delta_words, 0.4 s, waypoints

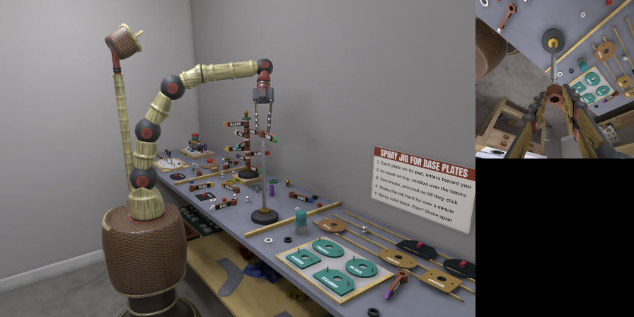R 96 329 1560, -7 91 -40, 99 0 -17, 30. Base. Camera 761, -1 28 96, 100 5 0

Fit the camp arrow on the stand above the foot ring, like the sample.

R down 163 tipaway 0 close 9 B500500500
